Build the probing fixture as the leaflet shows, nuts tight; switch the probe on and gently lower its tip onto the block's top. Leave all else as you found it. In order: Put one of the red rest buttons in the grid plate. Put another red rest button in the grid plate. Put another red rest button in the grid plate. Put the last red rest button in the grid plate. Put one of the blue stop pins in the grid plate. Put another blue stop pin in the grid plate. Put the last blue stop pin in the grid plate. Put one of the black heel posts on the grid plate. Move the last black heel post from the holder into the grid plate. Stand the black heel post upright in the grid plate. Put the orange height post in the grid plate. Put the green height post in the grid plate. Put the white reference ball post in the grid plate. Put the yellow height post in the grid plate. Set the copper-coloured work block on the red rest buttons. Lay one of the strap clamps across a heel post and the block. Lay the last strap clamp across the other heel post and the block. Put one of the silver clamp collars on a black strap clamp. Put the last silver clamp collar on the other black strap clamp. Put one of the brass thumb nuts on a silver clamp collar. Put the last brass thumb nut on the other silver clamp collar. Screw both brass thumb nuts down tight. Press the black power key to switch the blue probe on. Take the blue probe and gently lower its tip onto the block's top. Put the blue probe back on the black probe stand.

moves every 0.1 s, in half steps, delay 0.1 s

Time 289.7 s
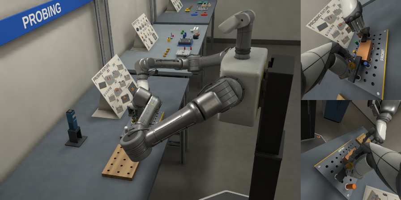C529 R484727644500600501478501402019t516532634i525567635m506567635r489544565e570689696 L472728600499600498529499404019t516467634i526432635m506432634r489457564e477678488

R503498500499602501500t500513496r500501497 L499498499503600497500t500487496
R503498497499600504500t500512497r500501497 L499498499500598497500t500488497i499505499m500504499r500499498
R503500497500600503500t500512497 L500498500500600497500t500489497
R501498499500602503500t500513497i499494498r500501498e513572453 L500496500500602497500t500490497r500499499
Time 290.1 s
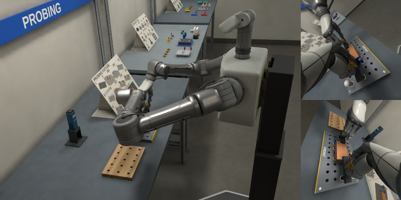C529 R484727644501600500416501445019t516533634i525568635m506568635r489545561e581700694 L472728600499600499455498411019t516467634i526431635m506432635r489455561e471664495

R501498499500606503500t500512497r500501499 L503496500500606497500t500491497r500499499
R501498499501610501500t500506498i500497499m500497499 L503498500500608497500t500496499i500503499m500502499
R501498499503610500500t500500499i500500501m500501500r500499501 L503498500499610499500t500500501i500500499m500500499r500501500
R503498497503580500500t500500499i500501500r500499501 L503496500497582500500t500501500i500499500m500499500r500501501
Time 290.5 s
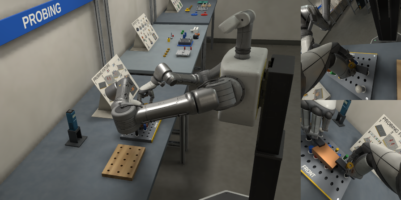C529 R484727644500600499403500522020t515532634i525568635m507568635r489546560e576715678 L472727600500600501405500470020t516467634i526431635m506431635r489454560e470665516

R503498497503536500500t500499500m500501500 L503496500497536500500i500499500
R503498497503480500500i500501499m500501500 L504498498497480500500t500500499i500499500m500499500
R501498499503428500500t500499500i500502500m500502500 L504498498499428501500t500501500i500498500m500498500e497502441
R503498500500400500500t499496500i500506500m500505500r500500501 L503498497500400500500t499505500i500495500m500495500r500500501
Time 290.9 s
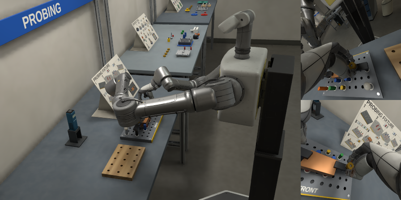C529 R484728643500600500405500532023t515530634i525569635m506570635r489545561e577713680 L472727600500600500402500480023t515469634i526430635m506430635r489455561e470665514

R503496500499392501500m500505500r500499505 L501498496501392499500t499505500r500501505
R503496500499392501500r500499506 L500500497503392500500r500501506e509494403
R501496501497398500500r500499506 L501500499501396501500r500501506
R501496501496400502500r500499505 L504498498503400500500r500501505e519528434
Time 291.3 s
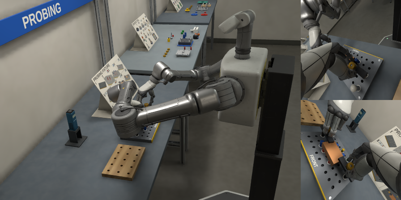C529 R484728643501600502411502454032t515526634i525575635m506575635r489544566e580698695 L471727600499600498446498416033t515474634i526425635m506426635r489456566e471663495

R500496503496398502500r500499504 L507498498504400501500m500499500e536594446
R501494501497396500500t500502500i500498500m500498500r500500503e436452496 L506498497504396501500t500497500i500503500m500502500r500500503e542618468
R500494500499394499500t501504500i500496500m500496500 L501498499504392501500t501495500i500505500m500504500
R500494497499392499500i500496500m500496500r500500501 L503498500503390503500
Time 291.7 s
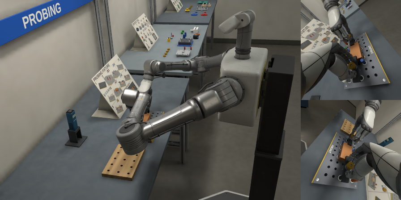C529 R484728644499600501469501405031t515527634i525574635m506574635r489543571e568687696 L472727600501600499520498402031t515473634i526426635m506426635r489457571e479683488

R501496499499390499500i500496500m500496500 L504500501500390503500t501496500i500505500m500504500
R501496499499408499500t500502500i500496500m500496500 L503498503500406503500t501497500m500504500
R501494499500450497500t500499500i500501500m501500500 L503498500500448503500t500498500i499501500m501500500
R501496499t500503499i500500499m500499499r500500499 Lt501492498i499503499m500501499r500500498
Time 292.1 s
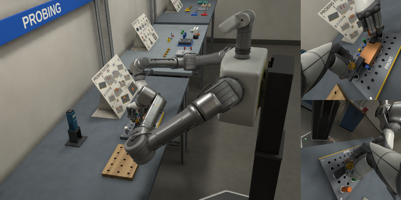C529 R484727644499600499539500408023t515529634i525569635m506569635r489543572e554681688 L472727600501600501580499440023t515470634i526432636m506431635r489456572e483696498

Rt501509498i499497499m500497498r500500497 L503498500t501487496i499505498m500503498r500500497
Rt501513497i499494499m499495498 Lt500491498i499504499m500503499r500500497
R501498499500500500500t501512497r500500497 Lt500494499m500501500r500500497
R503498497500502500500t501513497i500495499m500495499r500500497 L501496501500502503500t500492498m500501500r500500497
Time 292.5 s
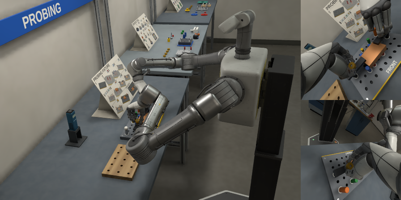C529 R484727644500600500541500409021t515531633i525568635m506568634r489543569e553681688 L472727600500600500581500442021t515469634i525432635m507432634r489456569e483697498

R503498497500536500500t501513497r500500497 L503498500499538501500t500490497i500505498m500502499r500500497
R501498499501582501500t501513497r500500497 L501498499500582500500t500488497m500503499r500500497
R504498498501606501500t501513497r500501497 L501498499501604499500t500487497r500499497
R504498498499608501500t501512497r500501497 L501498499501608499500t500487497i499506499m500504499r500499497
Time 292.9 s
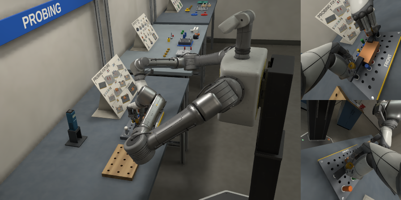C529 R484727644500600501502501400019t516532634i526567635m507568635r489543565e564685694 L472728600500600499552499415020t516468634i526432635m507432634r489456565e480687490

R503500500497606503500t501514496i499494498m500494498r500501497 L499498499501608499500t500487497m500505499r500499497
R503500500497606503500t501514496r500501497 L499498499501604499500t500487497
R504500498499606501500t501513497e555556493 L499498499501604499500t500488496r500499498
R503500497500604503500t501513497r500501499 L499498499500604497500t500488496
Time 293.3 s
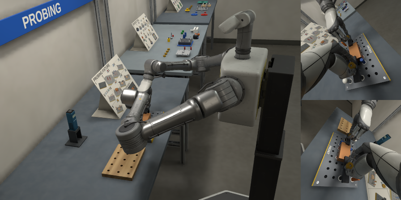C529 R484727644501600500429501429019t516532634i526568635m507568635r489545561e579694697 L472727600498600499474498403019t516467634i526432635m507432635r489455561e473669491

R503500497500606503500t501513497r500502499 L500498500500606497500t500490497r500498499
R503500497500608503500t501512497 L500496500500608497500t499491498i499506498
R503500497501610501500t500506498i499497499m500497499r500500499 L501496501500610497500t500495499i499503499m500502499r499500500
R503498497501610501500t500499500i499500500m499500500r500499501 L501498501499610499500t500499500i500499500m500501500r500501500
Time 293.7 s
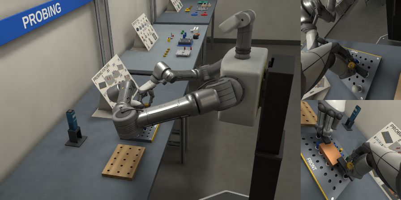C529 R484727644500600499400500502019t516532634i526568635m507568635r489547560e579709686 L472727600499600501412499452019t516467634i526432635m507431635r489453560e470667510

R503498497501580501500i500501500m500501500 L503496500499580499500t500500499m500499500
R503498497503536500500m500501500r500499501 L503496500497536500500t500501500i500499500m500499500
R503498497504480498500t500499500i500501500m501501500 L504498498497482500500m500499500
R501498499503428500500t500499500i500502500m500502500 L504498498497428500500t500501500i500499500m500498500
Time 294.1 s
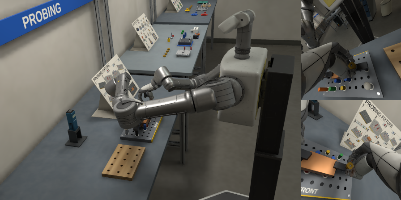C529 R484727643500600499410500544022t515531634i526569635m507570635r489545561e574713679 L472727600500600501400500494023t515469634i526430636m507430635r489454560e471667519

R501498499500400500500t499496500i500504500m500505500 L503498497500398500500t499504500i500495500m500496500e501504406
R503498500500392500500t499496500 L501498499501392501500i500496500m500496500
R503496500499392501500r500499502 L500500497501392501500r500500501
R501496501496394502500t500499500i500502500r500499506 L501500496503392500500i500498500r500502505
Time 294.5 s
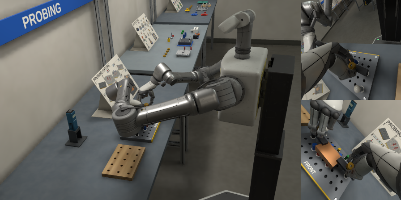C529 R484728643501600502404501472030t515527634i526573635m507574635r489545561e581699695 L472727600499600498431498428030t515473634i526426636m507426635r489454560e472667498

R501496501496396499500r500499506e473430532 L506500497503396500500i500499500m500499500r500503507e523538429
R501494501497396500500r500499506 L507498498504396501500r500502507e532574450
R500494500497396500500t501504500i500498500m500497500r500499505 L504498498504396501500t500497500i500504500m500503500r500500507
R500496500499392499500t501505500i500497500m500495500 L503498500504392501500t501496500i500506500m500505500
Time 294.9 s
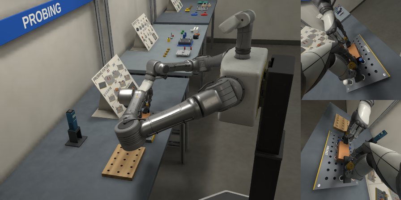C529 R484728644500600502452501412032t515526634i526574635m507575635r489543568e572686699 L472727600500600498502498400032t515473634i526425636m507425635r489457568e477678487

R501496499499390499500 L504498501503390503500
R501496499499390499500t501504500i500497500m500496500 L504498501502390504500t500497500i500504500m500504500
R501494499499410499500i500497500 L504498501502410504500t500497500
R503496497500454497500t500499500i500497501m499500500 L503498500500454503500t500501500m500499500
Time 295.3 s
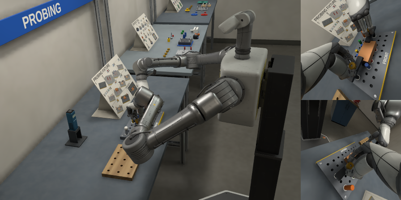C529 R484728644499600500530500405023t515531634i526571635m507570635r489543571e555679690 L472727600501600500574500433023t515470634i526431636m507431635r489456572e483695497

R503496497t500504499i499500500m500498499 L503498500t500495499i499503499m500502499r500500499
R503496497501498499500t501510497i499498499m500496498r500501497 L503498500499498501500t501489497i499505498m500504498r500500497
R503498497500520500500t501508498i499500499r500500497 L503498500499520501500t501490498
R501500499500564500500t500507498m500498499r500500497 L503500500500564500500t500493498i499504499m500502499r500500497
